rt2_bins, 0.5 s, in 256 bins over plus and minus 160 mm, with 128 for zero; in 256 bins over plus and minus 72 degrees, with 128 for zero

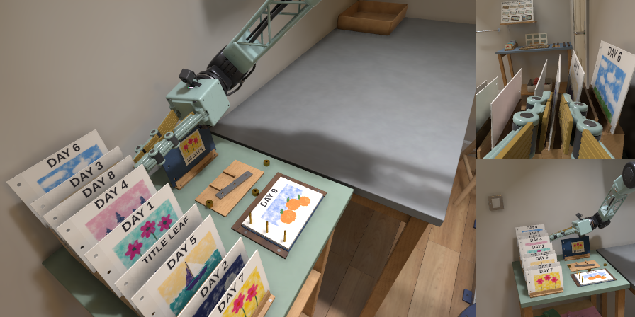R 1062 229 179, 13 97 -20, 96 -17 -21, 13. Base. Camera 664 544 574, 36 -66 -66, -90 -42 -7

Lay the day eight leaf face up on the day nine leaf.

0 130 135 128 128 128 128 255 128 128 128
